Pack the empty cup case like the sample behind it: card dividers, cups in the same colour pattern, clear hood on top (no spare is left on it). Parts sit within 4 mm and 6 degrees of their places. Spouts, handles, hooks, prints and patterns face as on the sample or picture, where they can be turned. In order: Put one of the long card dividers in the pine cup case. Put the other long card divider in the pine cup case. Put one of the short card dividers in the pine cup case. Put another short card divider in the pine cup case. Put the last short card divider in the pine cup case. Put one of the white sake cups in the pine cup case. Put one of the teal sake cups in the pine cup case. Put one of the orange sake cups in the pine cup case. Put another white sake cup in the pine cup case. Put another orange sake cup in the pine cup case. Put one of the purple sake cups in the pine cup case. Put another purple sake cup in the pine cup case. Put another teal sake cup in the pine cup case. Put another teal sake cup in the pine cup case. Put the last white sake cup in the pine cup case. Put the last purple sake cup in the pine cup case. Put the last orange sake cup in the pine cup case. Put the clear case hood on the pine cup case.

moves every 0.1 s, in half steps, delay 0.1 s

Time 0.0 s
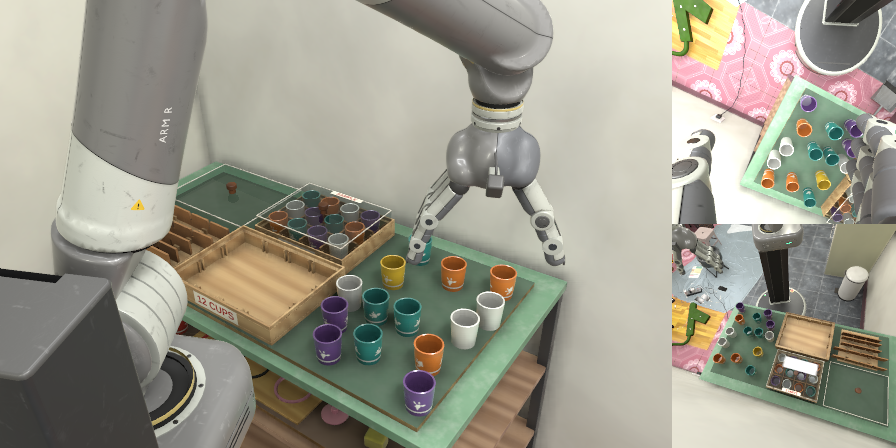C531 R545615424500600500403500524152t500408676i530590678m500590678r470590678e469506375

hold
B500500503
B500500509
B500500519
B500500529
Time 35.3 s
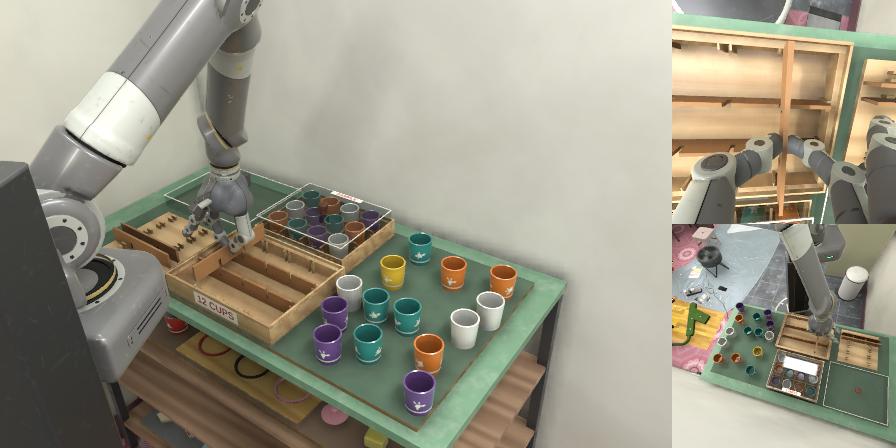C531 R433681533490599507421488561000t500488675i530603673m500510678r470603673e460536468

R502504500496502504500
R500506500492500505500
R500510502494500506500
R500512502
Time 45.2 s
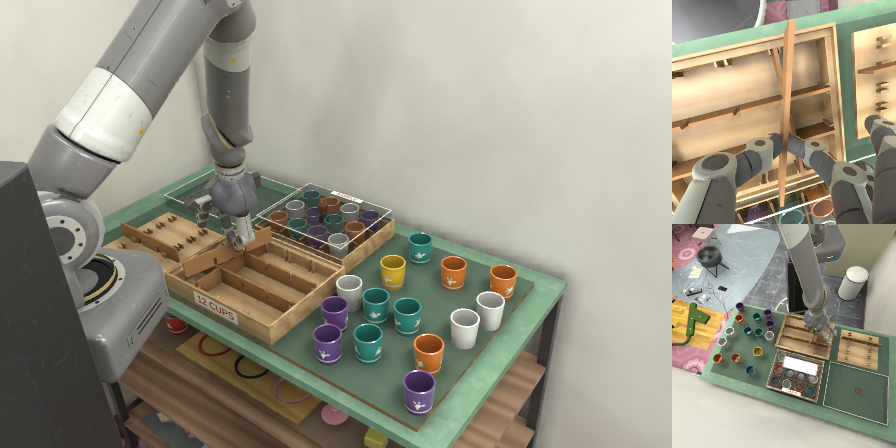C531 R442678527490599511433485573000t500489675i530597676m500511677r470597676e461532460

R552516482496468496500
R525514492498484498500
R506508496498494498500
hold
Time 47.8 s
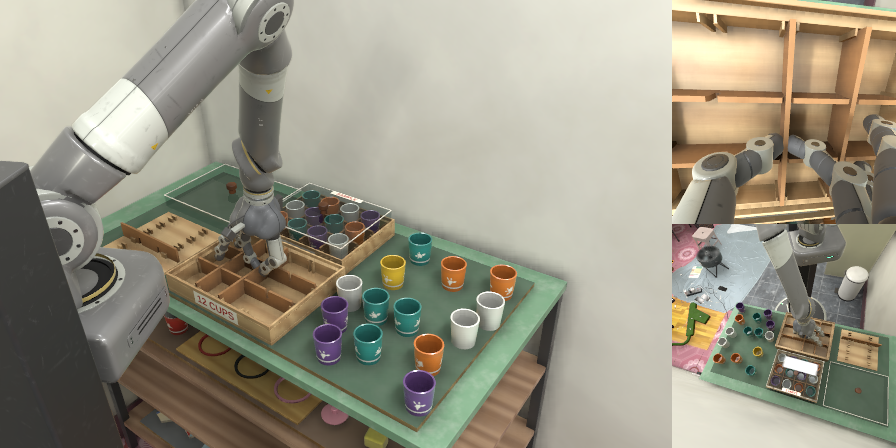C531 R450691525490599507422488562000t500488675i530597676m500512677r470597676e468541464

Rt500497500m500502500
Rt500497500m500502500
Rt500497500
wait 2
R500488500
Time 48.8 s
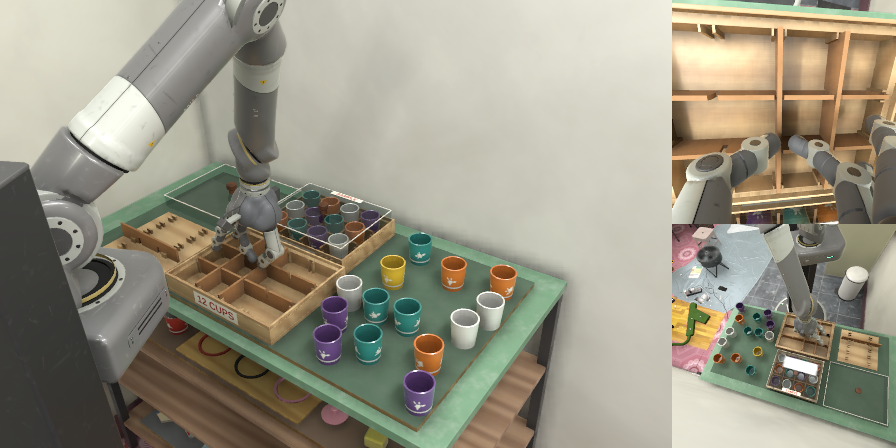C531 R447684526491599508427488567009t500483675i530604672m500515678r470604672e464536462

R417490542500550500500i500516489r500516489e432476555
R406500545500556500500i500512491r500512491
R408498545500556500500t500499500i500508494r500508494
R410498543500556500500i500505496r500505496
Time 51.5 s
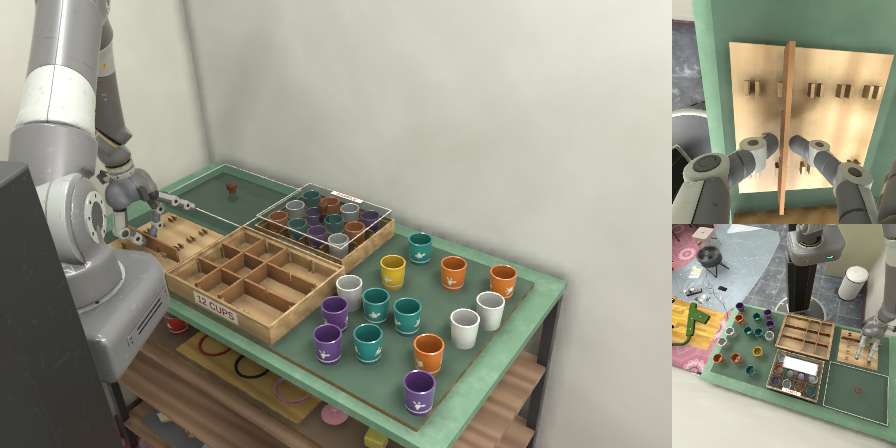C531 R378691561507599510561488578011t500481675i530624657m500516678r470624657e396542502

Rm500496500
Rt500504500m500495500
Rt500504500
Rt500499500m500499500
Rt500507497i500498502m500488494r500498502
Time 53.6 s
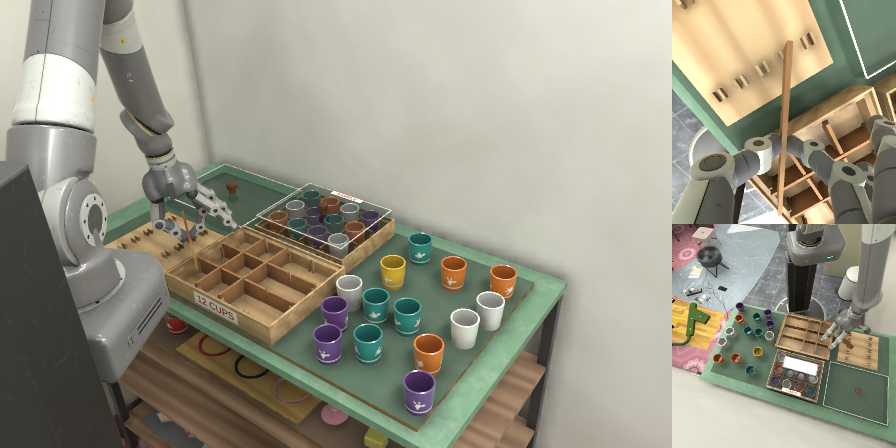C531 R413679540511599503597488523000t500487675i530600675m500509677r470600675e408525486

R590500447500548500500
R588500449500548500500
R588500449498548498500
R590500447498548498500e539496485
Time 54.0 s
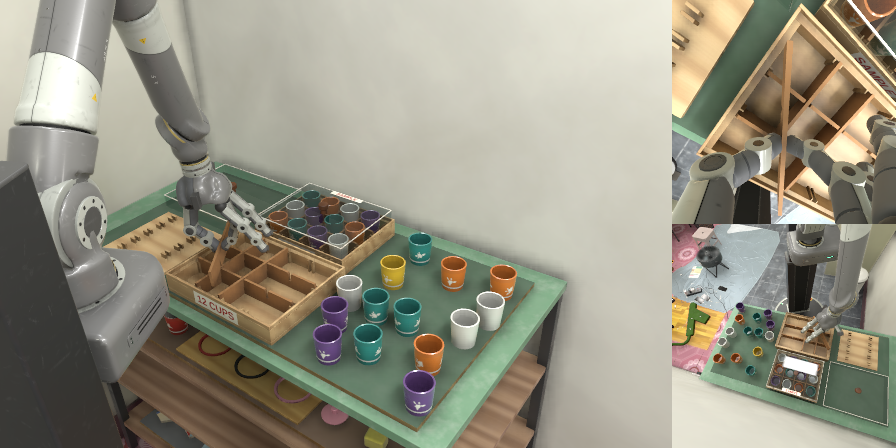C531 R431679529511599499599489490000t500487675i530600675m500509677r470600675e413524483

R590500447500548500500
R588502449500546500500
R582504452498544498500
R565506461498536498500
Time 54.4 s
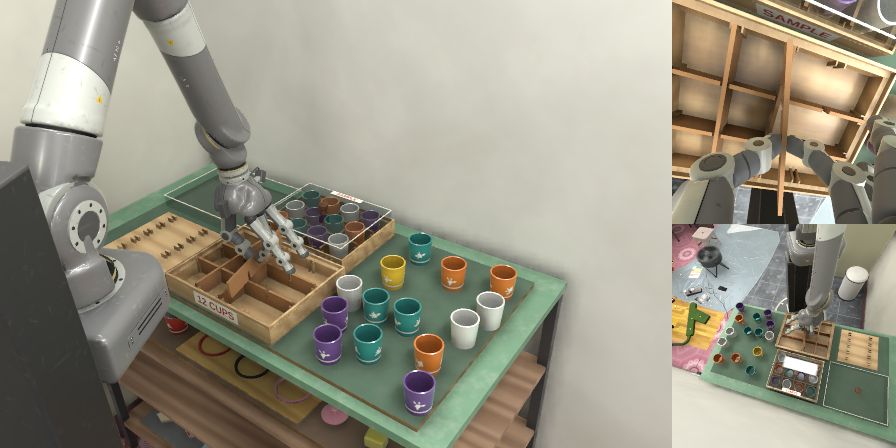C531 R453679516510599494587488451000t500487675i530600675m500509677r470600675e425523480

R540508475500522500500
R521506488500510500500
hold
hold
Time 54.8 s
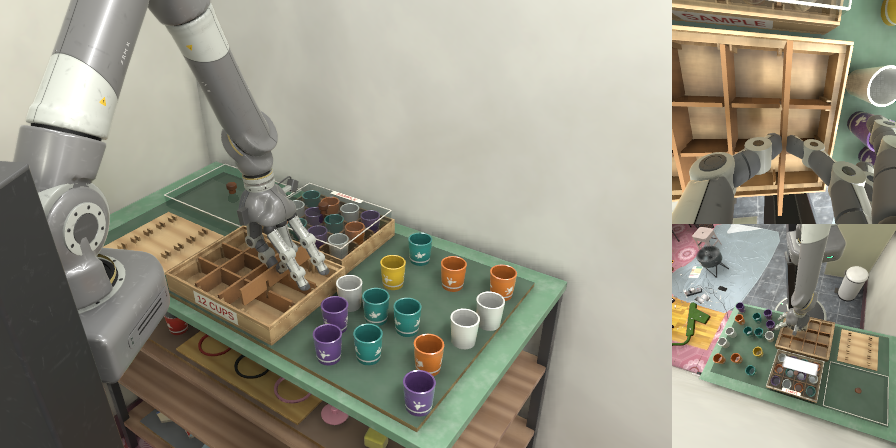C531 R461681511509599492578488439000t500487675i530600675m500509677r470600675e428524480

hold
hold
R498504498508500499500
R498508496514500499500
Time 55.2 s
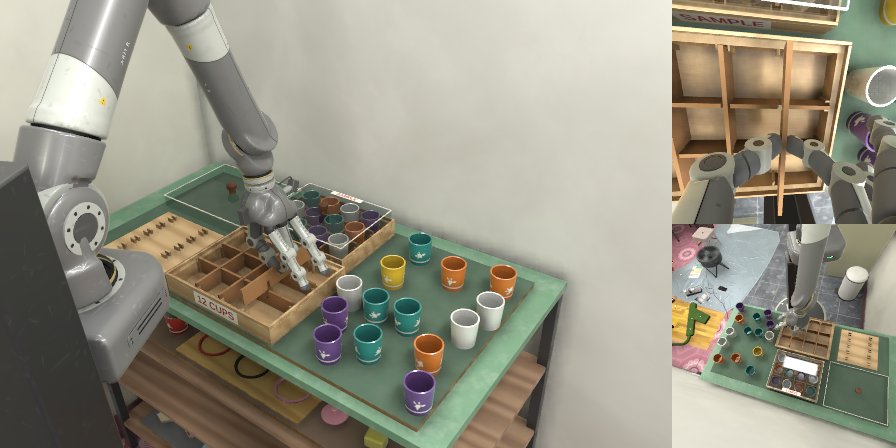C531 R461681511510599492578488439000t500487675i530600675m500509677r470600675e428524480

R500510496510500501500
R500512498504500500500
R498514500
R496512498
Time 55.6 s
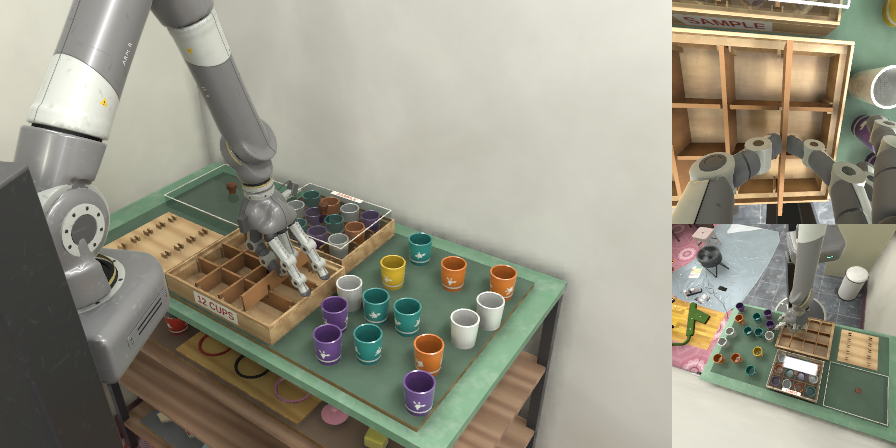C531 R461683511510600499578492438000t500487675i530600675m500509677r470600675e430524479

R498514498
R500518500
R502520502498500502500
R502522502494500506500
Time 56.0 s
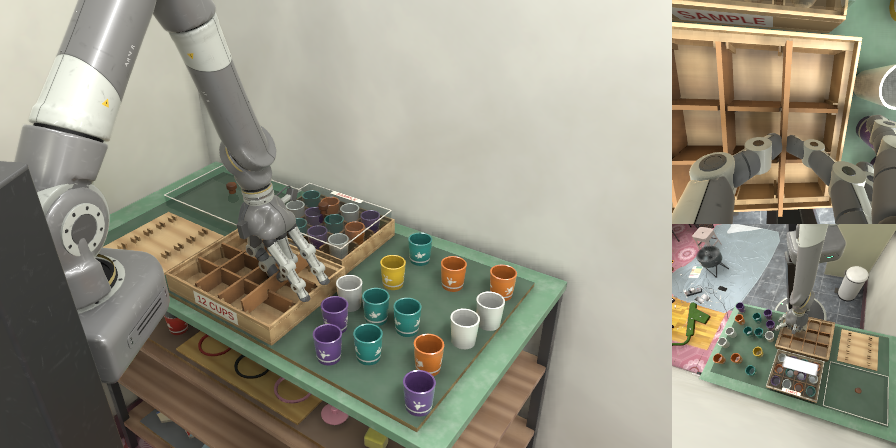C531 R461686511510600499578492438000t500487675i530600675m500510677r470600675e431526481

R502524502494500506500
R504522502496500504500
R500514500
R500504500
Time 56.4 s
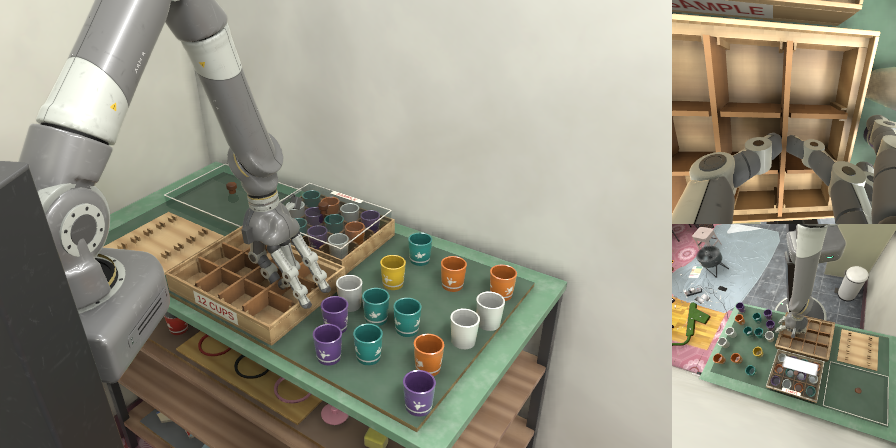C531 R461691511506600495578492438000t500487675i530600675m500510677r470600675e434531484

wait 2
Rt500510496m500485493
Rt500499500m500499500
Rt500498500m500501500
R500502500t500497500m500502500
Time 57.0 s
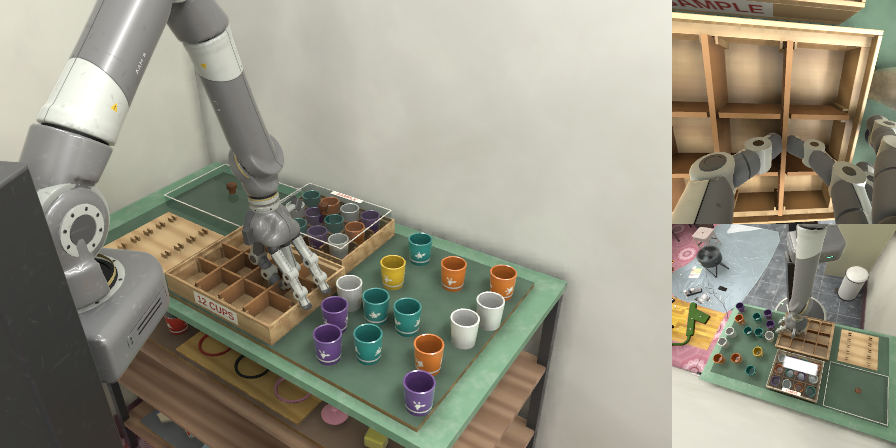C531 R461691511506600495578492438001t500487675i530600675m500511677r470600675e434531484

Rt500496500m500503500
Rt500491500i500507496m500509500r500507496
Rt500483501i500514491m500519501r500514491
Rt500476501i500519487m500524501r500519487
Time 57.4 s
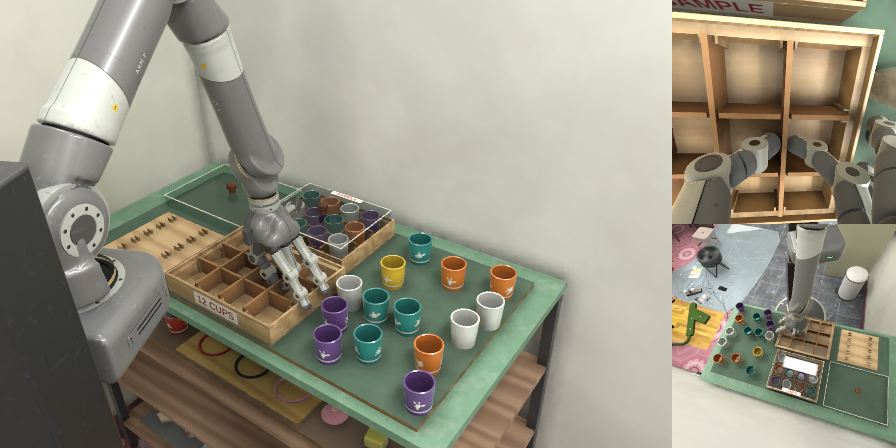C531 R461692511506600495578492438013t500481675i530603673m500517677r470603673e434531484

Rt500477501i500517488m500523501r500517488
Ri500512491m500515500r500512491
hold
Ri500503497r500503497
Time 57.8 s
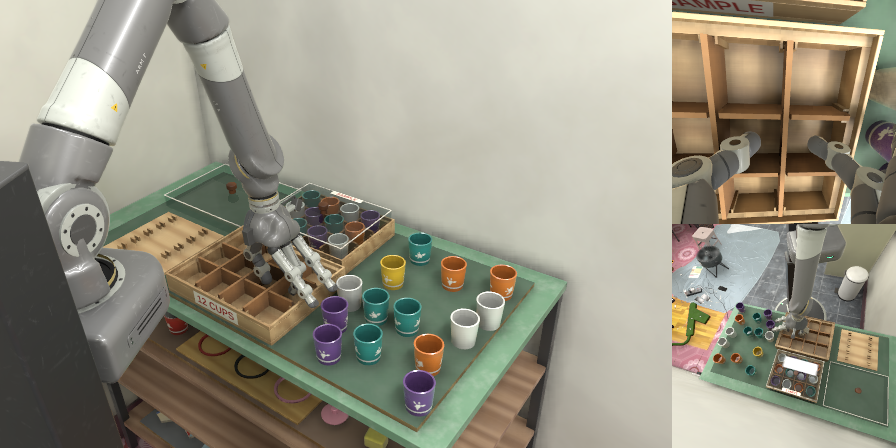C531 R461692511506600495578492438058t500459676i530621660m500540678r470621660e434531484

hold
Ri500503497r500503497
R500492500
R500480500
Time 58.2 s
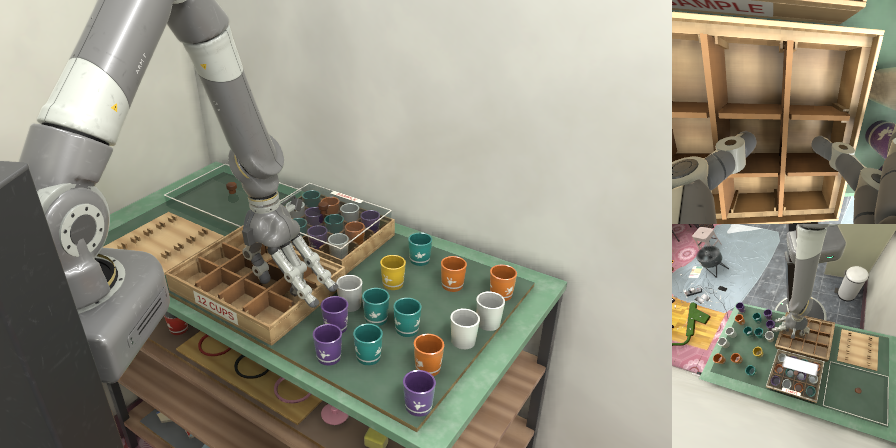C531 R461692511506600495578492438064t500456676i530621660m500543678r470621660e434531484

R504464498
R510446497i500504496r500504496
R531450486
R564474473500500502500e539488459
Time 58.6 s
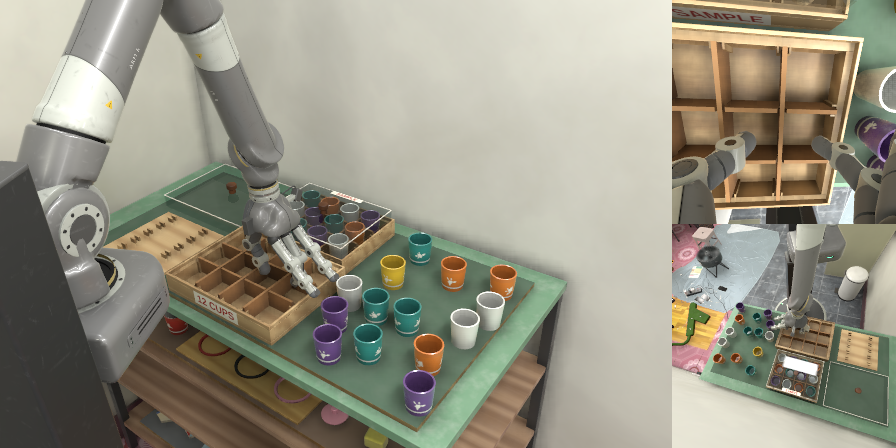C531 R463682510507600496579492439064t500455676i530622659m500543678r470622659e433524477

R593492461r500503497e565502459
R610498456502500502500e571510459
R614500453502500502500r500503497
R614502453502500502500
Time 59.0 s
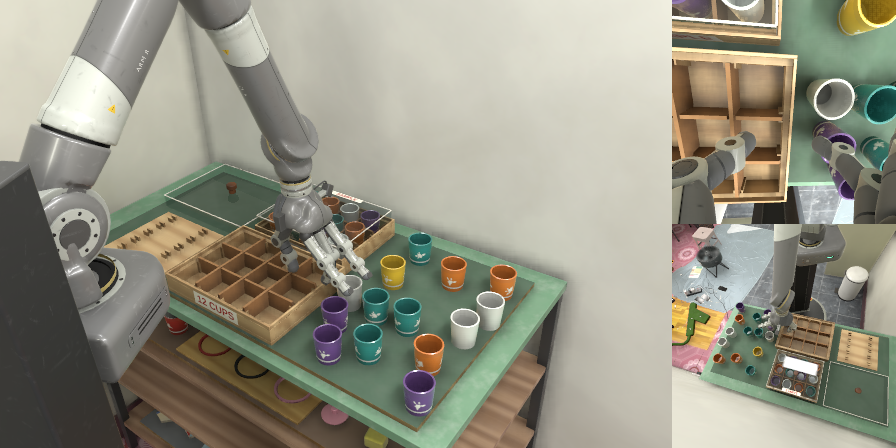C531 R484680502505600496579494439064t500455676i530622660m500543678r470621660e448526468

R616500453502500502500
R616500453502500502500
R614500453r500503497
R614500451502500500500
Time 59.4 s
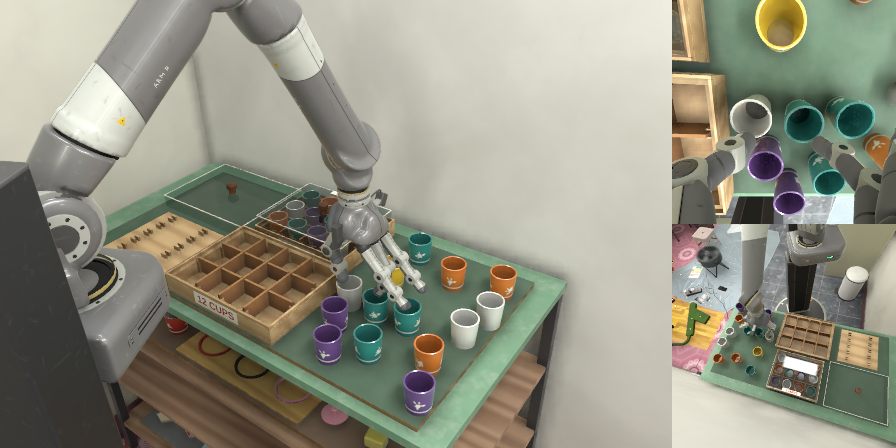C531 R510680491503600497579496439064t500455676i530622660m500543678r470621660e462532459

R614500453502500500500e560536454
R616500453502500502500r500503497
R612500452
R606500456502500500500r500503497
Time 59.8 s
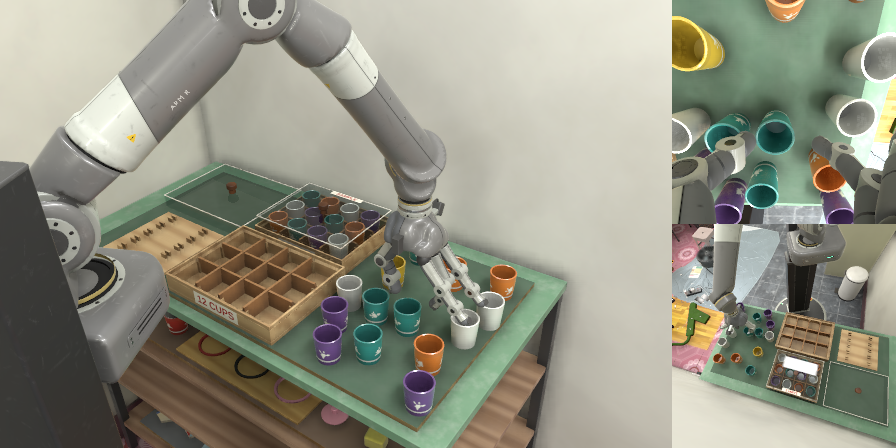C531 R532680481501600498579498439064t500455676i530622660m500543678r470620661e472539451

R585500466r500503497
R554500478r500503497
R525498490r500506494
hold
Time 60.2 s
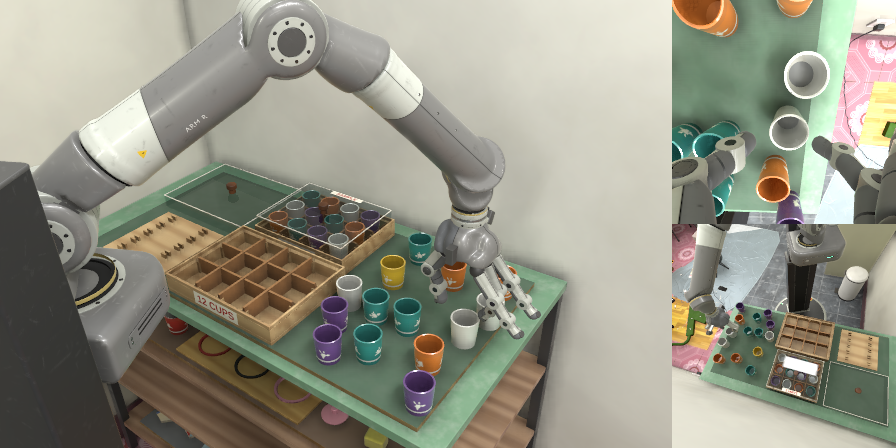C531 R552681473500600499579499439064t500455676i530622660m500543678r470617663e481548446

hold
hold
hold
R500516500
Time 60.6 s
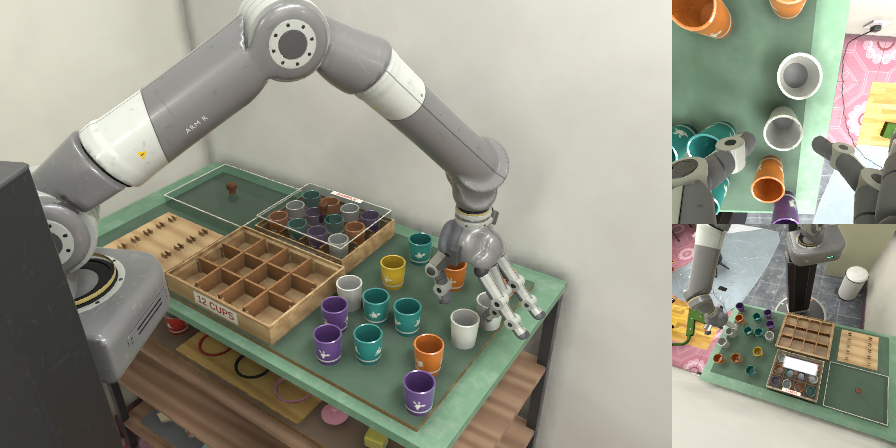C531 R552680473501600499579499439064t500455676i530622660m500543678r470619662e481547446

R500530500
R500534500
R500526500
R498514500502500500500
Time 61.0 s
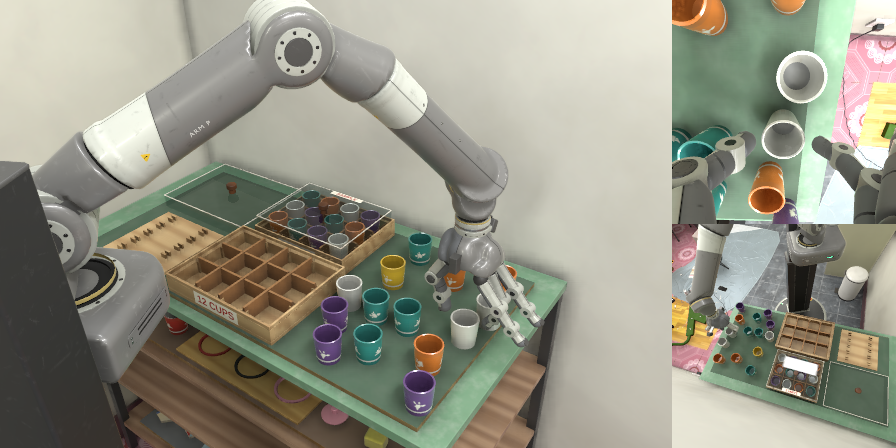C531 R552686473501600499579499439064t500455676i530622660m500543678r470619662e483551447

hold
hold
hold
hold
R500500500t500508500m500490500r500505496
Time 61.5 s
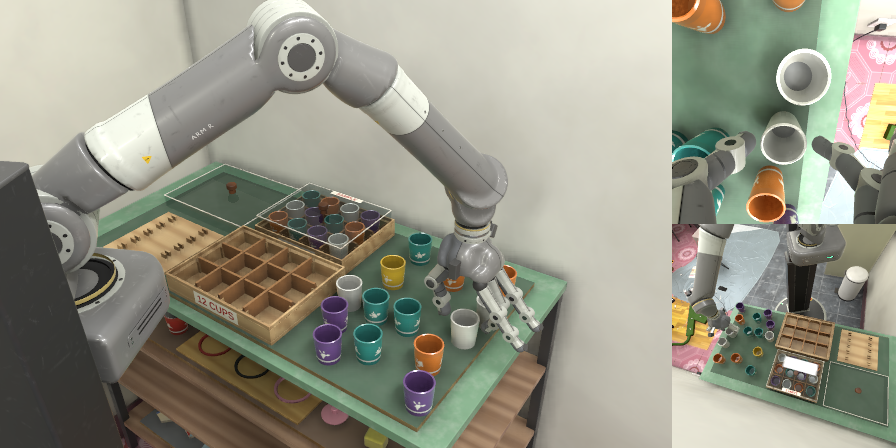C531 R552687473501600500579499439064t500455676i530622660m500543678r470619662e483552447

hold
Rm500491500
Rr500504496
Rt500504499m500494499r500504496
Rt500505499m500492498r500504496
Rt500507499m500490498
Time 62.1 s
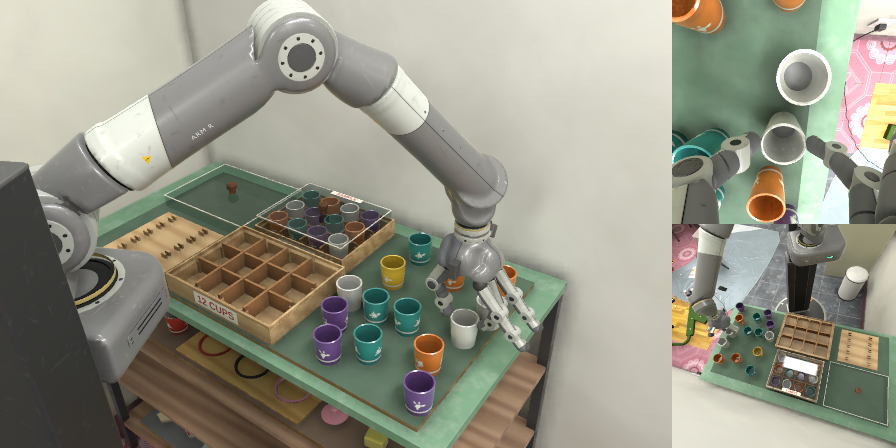C531 R552687473501600500579499439050t500462676i530622660m500535678r470623659e483552447

Rt500508499m500488498
Rt500510498m500488497
Rt500510498m500487497r500504496
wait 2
R500486500
R498470500
R494442504
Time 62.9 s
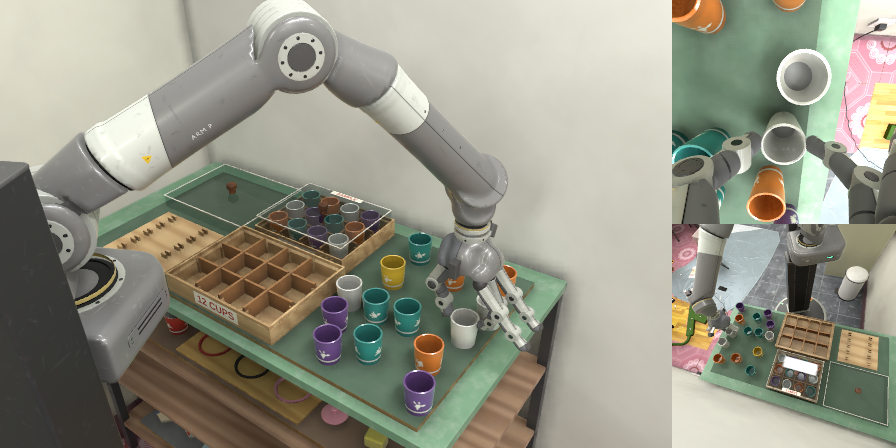C531 R552685473501600500579499439048t500463676i530622660m500534678r470623658e482550446

R481422513e468450494
R451430532e458442505
R422452550e450444520
R403476565e448452530
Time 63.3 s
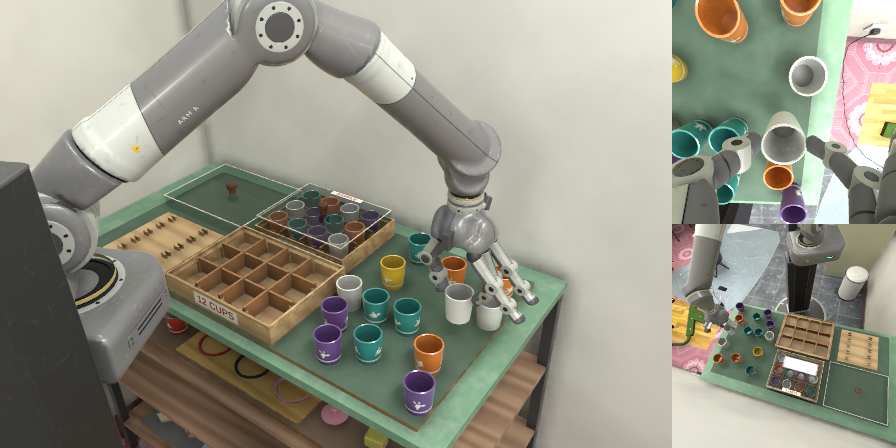C531 R544671478501600500579499439048t500463676i530622660m500534678r470623658e472537448

R394494570e449462536
R390500572e451468538
R390500572e451472536
R390500572e451476536
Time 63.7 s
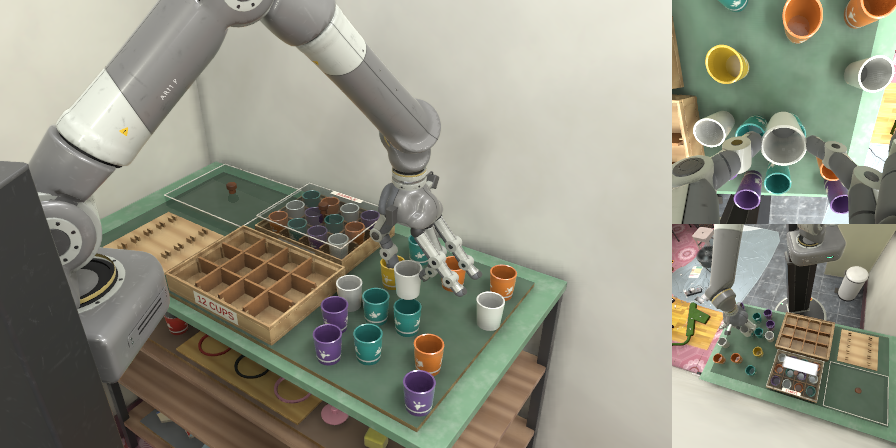C531 R524669492501600500579499439048t500463676i530622660m500534678r470623658e464531454

R390498572e451480538
R392498572e451484538
R392500572e451488538
R390500572e451490538
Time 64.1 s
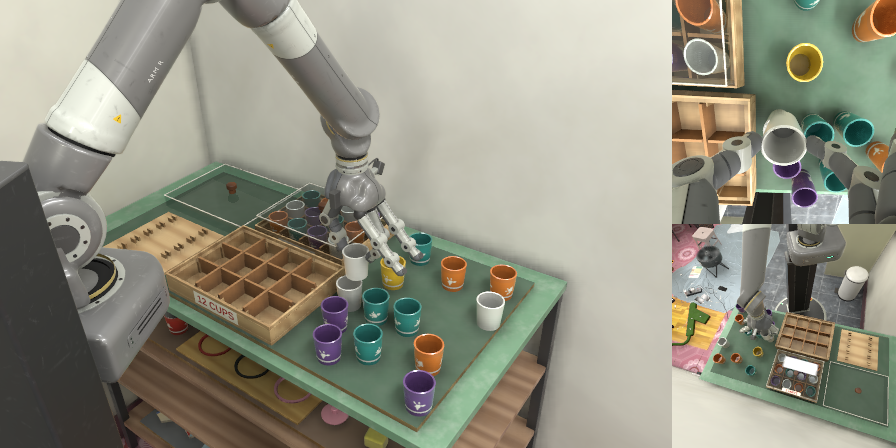C531 R499669508501600500579499439048t500463676i530622660m500534678r470623658e452526462

R390502572500500502500e453494539
R397512568e459504541
R407520561e465510543
R435522543e477512534
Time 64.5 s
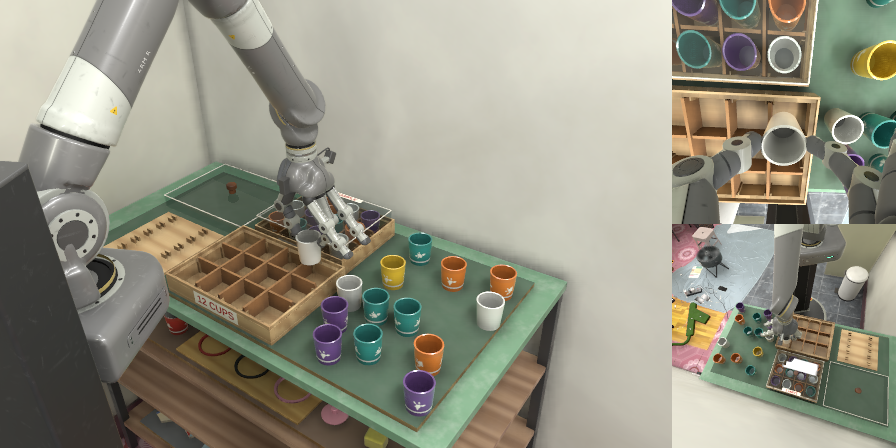C531 R473671526501600499579499439048t500463676i530622660m500534678r470623658e439525474

R464520523e490510521
R487510509e499506510
R498502502e502502500
Re502500498
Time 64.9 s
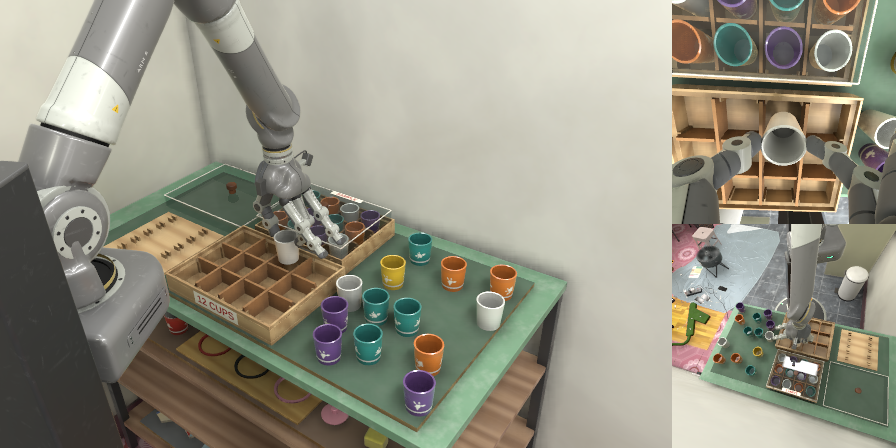C531 R465675530501600499579499439048t500463676i530622660m500534678r470623658e438527477

hold
R500502500
R500516502
R502528502
